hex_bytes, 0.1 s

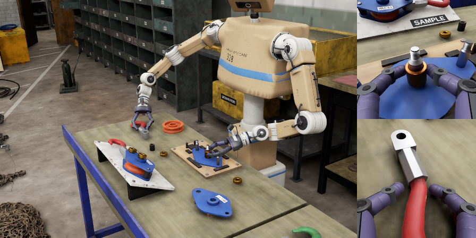R -222 792 1853, -2 59 -80, -100 0 3, 36, tips 0 -26 146, 0 26 147. L 101 764 1492, -95 29 -13, -14 0 99, 24, tips 0 20 146, 0 -20 146. Base. Camera 807, -1 37 93, 100 4 0

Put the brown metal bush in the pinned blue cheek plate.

800800800800800800B6F8008008008008008007FA801801800800800EE0800800800800800800800800800
